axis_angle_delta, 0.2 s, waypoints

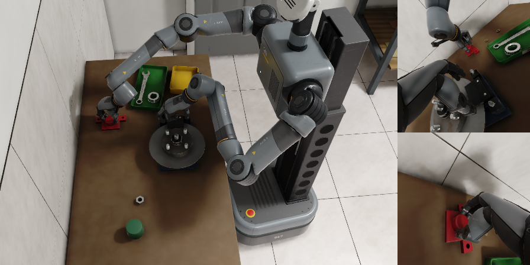R 738 -188 33, -1 -1 -100, 78 -62 -1, 32, tips 16 18 123, 25 68 125, 6 66 125, -14 43 56. L 475 -67 118, 0 1 -100, -99 15 1, 78, tips 17 1 124, 28 -94 125, 6 -94 124, -13 -41 66. Base. Camera 638 984 1426, -15 -58 -80, -97 23 1

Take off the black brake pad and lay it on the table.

right position: -0.1 0.2 -0.1; rotation: -0.04 -1.00 0.08 0.4; gripper: 1.8; thumb: 0.6 4.5 -1.8; index: -0.2 -2.4 -0.9; middle: 0.0 -2.3 -1.1; ring: 0.0 0.0 0.0
left position: -0.1 0.1 -2.7; rotation: -0.96 -0.13 -0.23 0.2; gripper: 7.8; thumb: 0.0 0.0 0.0; index: 0.0 0.0 0.0; middle: 0.0 0.0 0.0; ring: 0.0 0.0 0.0
base: 0.0 0.0 0.0
